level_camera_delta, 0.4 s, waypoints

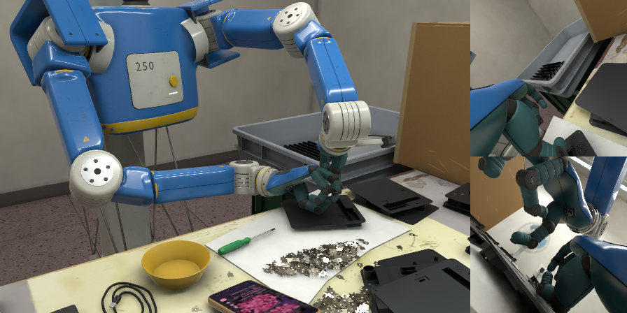R 194 364 737, 62 50 -61, 40 -87 -29, 0, tips 20 39 103, 18 62 108, 6 34 76. L 215 356 856, 7 98 18, 9 18 -98, 34, tips 15 -10 115, 15 -84 116, 6 -34 76. Base. Camera 1155, 0 33 94, 100 0 0

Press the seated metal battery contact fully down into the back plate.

R495502509500500500500t501499501i500500500m500501499 L500500500500500500501t500501499i500500500m500499499 B500500500
